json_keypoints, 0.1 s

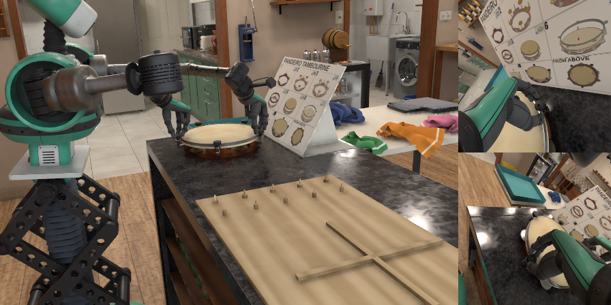R 358 82 67, 4 2 -100, 73 69 4, 16, tips 15 31 124, 24 61 125, 6 63 125, -10 43 56, -22 42 51. L 624 18 71, 3 2 -100, -62 -79 -3, 35, tips 15 -22 124, 24 -71 126, 6 -72 125, -10 -40 66, -21 -39 60. Base. Camera 258 -1365 444, 18 94 -30, 98 -20 -6
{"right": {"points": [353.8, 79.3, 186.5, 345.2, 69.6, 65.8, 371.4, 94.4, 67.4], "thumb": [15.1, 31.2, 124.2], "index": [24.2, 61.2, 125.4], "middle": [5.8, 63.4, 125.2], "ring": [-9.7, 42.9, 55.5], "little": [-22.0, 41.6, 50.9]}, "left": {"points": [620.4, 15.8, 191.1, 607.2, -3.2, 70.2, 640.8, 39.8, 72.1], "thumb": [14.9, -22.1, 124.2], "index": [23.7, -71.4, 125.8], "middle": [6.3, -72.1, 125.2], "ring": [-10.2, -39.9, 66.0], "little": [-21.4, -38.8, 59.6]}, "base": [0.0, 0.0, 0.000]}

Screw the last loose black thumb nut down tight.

{"right": {"points": [354.0, 79.3, 187.0, 350.9, 74.7, 66.7, 366.3, 89.3, 67.6], "thumb": [14.7, 45.8, 119.4], "index": [22.9, 54.7, 123.4], "middle": [6.3, 56.5, 122.2], "ring": [-9.9, 42.2, 56.0], "little": [-21.7, 41.6, 51.0]}, "left": {"points": [621.9, 13.5, 189.2, 609.9, -3.9, 68.4, 641.0, 35.9, 70.1], "thumb": [14.9, -25.0, 124.2], "index": [23.7, -66.4, 124.8], "middle": [6.3, -68.1, 125.2], "ring": [-10.2, -39.8, 66.0], "little": [-20.5, -38.9, 58.9]}, "base": [0.1, 0.0, 0.000]}
